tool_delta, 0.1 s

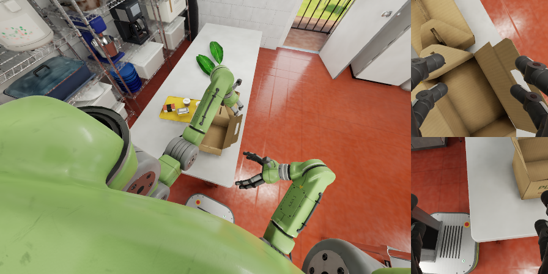R 172 607 173, -73 64 24, 36 7 93, 126, tips 18 -74 147, 18 74 147, -18 74 147, -18 -74 147. L 138 560 503, 32 90 29, 67 0 -74, 75, tips 18 45 147, 18 -45 147, -18 -45 147, -18 45 147. Base. Camera 836, 0 87 49, 100 0 0

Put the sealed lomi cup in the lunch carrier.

R500501500500500500500 L501500501500500500501t500500500i500499500m500499500r500499500 B489554460
